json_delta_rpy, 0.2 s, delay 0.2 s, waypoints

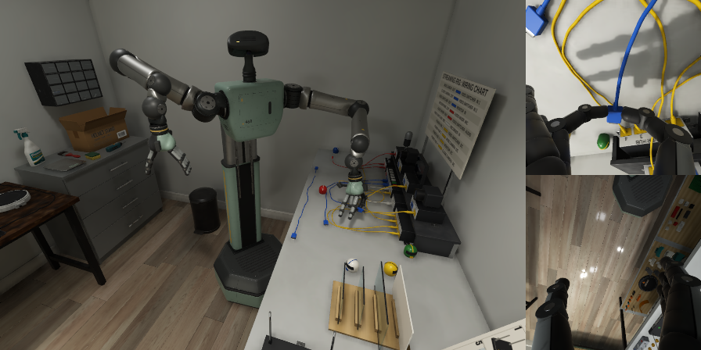R 269 -469 346, 0 0 -100, 42 91 0, 126, tips 0 -75 145, 23 74 147, 0 74 147, -23 74 147. L 574 273 71, 29 2 -96, -16 99 -3, 15, tips 0 19 128, 23 -103 128, 0 -14 131, -23 -100 132. Base. Camera 1191 -570 764, -77 43 -46, 49 87 -2

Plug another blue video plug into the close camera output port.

{"right": {"position": {"x": 0.0, "y": 0.1, "z": 0.1}, "rotation": {"roll": 0.1, "pitch": -0.3, "yaw": 0.1}, "index": {"index_x": 0.0, "index_y": -0.1, "index_z": 0.0}, "middle": {"middle_x": 0.0, "middle_y": -0.1, "middle_z": 0.0}, "ring": {"ring_x": 0.0, "ring_y": -0.1, "ring_z": 0.0}}, "left": {"position": {"x": 16.3, "y": 33.3, "z": 72.3}, "rotation": {"roll": 0.7, "pitch": -1.0, "yaw": 17.1}, "grip": 0.00, "thumb": {"thumb_x": 0.0, "thumb_y": -10.4, "thumb_z": -5.2}, "index": {"index_x": 0.0, "index_y": -0.1, "index_z": -0.1}, "middle": {"middle_x": 0.0, "middle_y": 18.8, "middle_z": -11.1}, "ring": {"ring_x": 0.0, "ring_y": -4.4, "ring_z": -4.5}}, "base": {"forward": 0.2, "left": 0.2, "turn_left": 0.0}}
